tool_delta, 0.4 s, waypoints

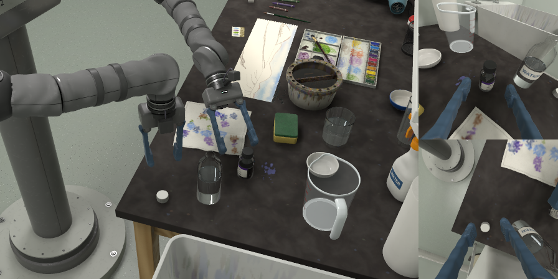R -83 934 903, 0 100 0, 95 0 31, 52. L 105 976 993, 30 52 -80, -94 0 -35, 74. Camera 1042, 2 70 72, 100 -3 0

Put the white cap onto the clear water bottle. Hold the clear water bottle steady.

R472483526500500409500 L541564473488495507524
